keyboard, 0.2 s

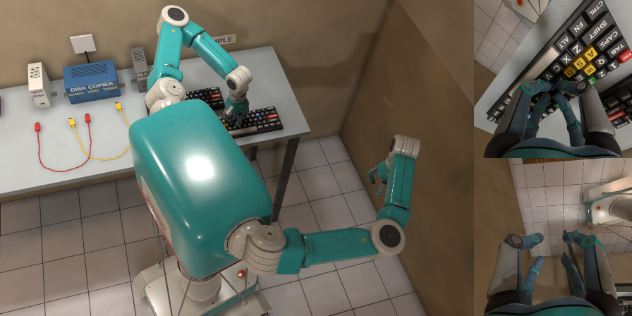R 529 1261 745, 1 100 0, -84 1 54, 44, tips 0 -29 123, 29 0 124, 0 29 123, -29 0 123. L 57 1328 1054, 0 100 -1, -97 0 -26, 18, tips 0 17 123, 13 0 123, 0 -14 123, -13 0 123. Base. Camera 2194, 4 83 55, 100 -5 0

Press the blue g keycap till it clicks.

L> a4 r41 w6 z32 thumb 0 4 0 index 5 0 -1 middle 0 -5 -1 ring -4 0 0
